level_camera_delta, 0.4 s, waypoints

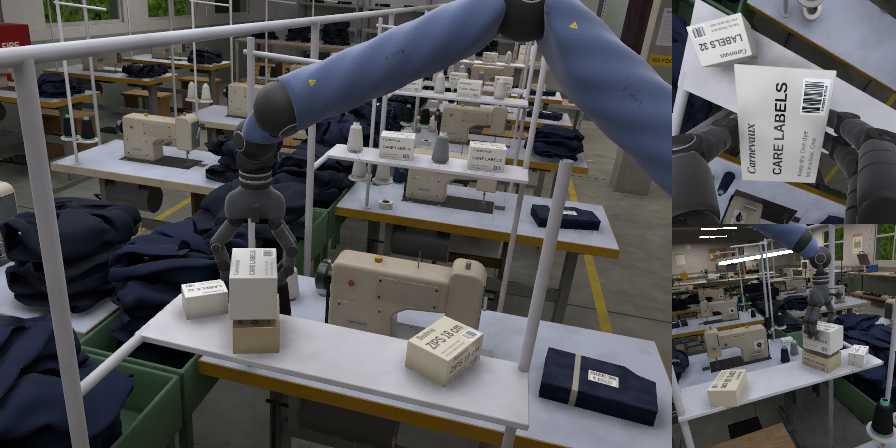R -132 522 1009, -1 100 0, 99 1 11, 83, tips 0 -56 177, 15 50 178, -15 50 178. Camera 670, 2 38 92, 100 -5 0

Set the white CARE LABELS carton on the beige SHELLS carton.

R501501500500500500485t500521498i500482498m500482498
